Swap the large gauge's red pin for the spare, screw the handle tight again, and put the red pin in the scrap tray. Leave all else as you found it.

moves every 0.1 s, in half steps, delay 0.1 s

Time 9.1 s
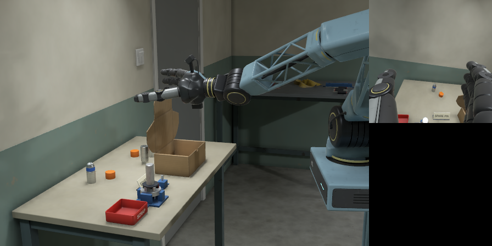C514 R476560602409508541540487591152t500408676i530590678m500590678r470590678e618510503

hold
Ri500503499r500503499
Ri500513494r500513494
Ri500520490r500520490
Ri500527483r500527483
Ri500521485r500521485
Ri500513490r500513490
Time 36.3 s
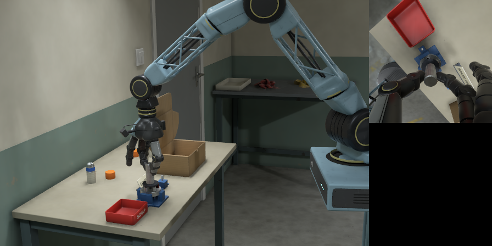C514 R468627613500600500437500578021t500477675i530595675m500521677r470595675e557493580

R500498500500400500500
R500498500500400500500
R500498500500400500500
R500498500500400500500
R500498500500400500500
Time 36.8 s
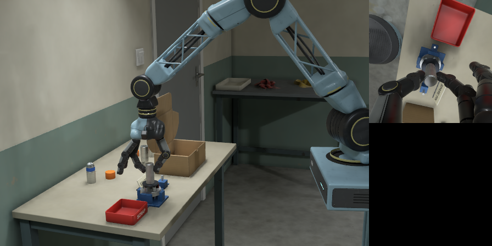C514 R468627613500600500400500500021t500477675i530595675m500521677r470595675e558490590

R500498500500400500500
R500498500500400500500
R500498500499400498500
R500498500499400498500e504500530
R500498500500400500500
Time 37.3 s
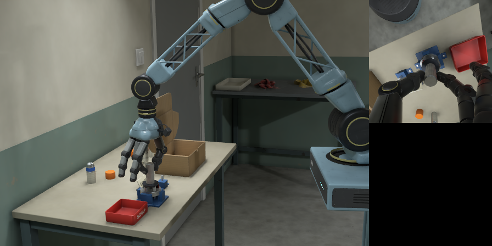C514 R467627613500600500437500422021t500477675i530595675m500521677r470595675e560489600

R502498499500400500500
R502498499500400500500
R500498500500400500500
R500498500500400500500
R500498500500400500500
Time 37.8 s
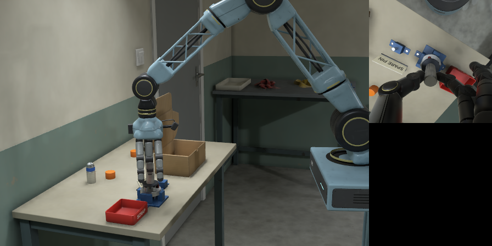C514 R467627613500600500521500402021t500477675i530595675m500521677r470595675e561490609

R500498500500400500500
R500498500500400500500e504502532
R500498500500406500500t500517494m500474489
R500498500500426500500t500504499m500493498
R500498500500450500500t500499500m500500501
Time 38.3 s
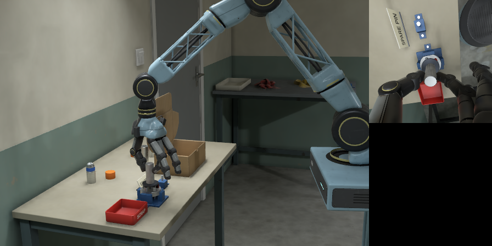C514 R467627613500600500588500452021t500477675i530595675m500521678r470595675e561490618

R500498500500476500500m500500499
Rt500499499m500500499
Rm500500499
Rt500497500i500502499m500503500r500502499
Rt500495500m500504500
Rt500497500
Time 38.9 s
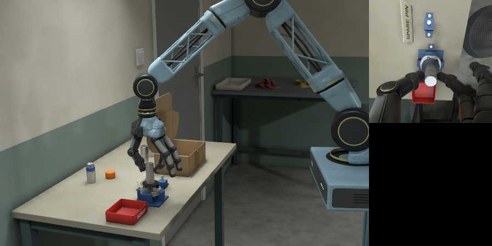C514 R467627613500600500594500466027t500474675i530595675m500525678r470595675e562491620

R502500499500512500500t500498500i500513494r500513494
R502500499500546500500i500516491r500516491
R500500500500580500500t500499500i500519488r500519488
R500500500500598500500i500515489r500515489
R500500500500602500500i500511492r500511492
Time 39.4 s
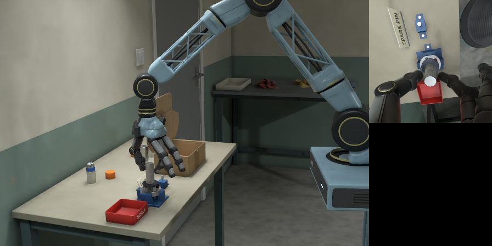C514 R468627613500600500580500440034t500471675i530612666m500528678r470612666e561490617

R500500500500602500500i500507495r500507495
R501500502500600500500
R501500502500600500500i500501499e496498457
R500498500500600500500r500501499
R499498498500600500500i500502498r500502498
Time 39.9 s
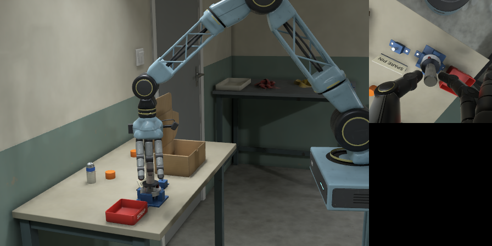C514 R468627613500600500503500400034t500470675i530623659m500528678r470623659e561489608

R500500500500598500500
R503502501500600500500
R502500499500600500500i500503497r500503497
R500500500500600500500
R500500500500600500500
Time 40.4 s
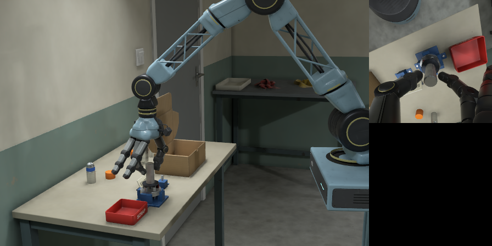C514 R468627613500600500424499434034t500470675i530623659m500528678r470622659e560489599

R500500500500600500500
R500500500500598500500
R500500500500598500500e492508456
R500500500499600498500
R499500498500600500500
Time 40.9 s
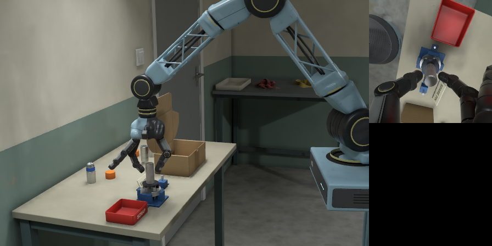C514 R468627613500600500401500517034t500470675i530622659m500528678r470622659e558491589

R501500502500600500500
R503500501500600500500
R500500500500600500500
R499502498500600500500
R500500500500600500500e490518451
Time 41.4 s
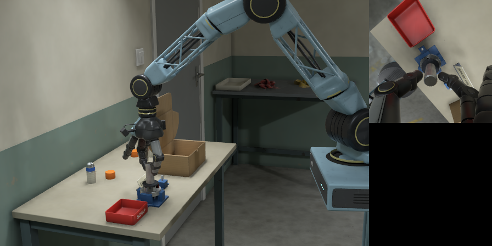C514 R468627613500600500451500587034t500470675i530622659m500528678r470622659e557493579

R500500500500600500500
R500500500500598500500
R500500500500598500500
R500500500500600500500
R499500498500600500500
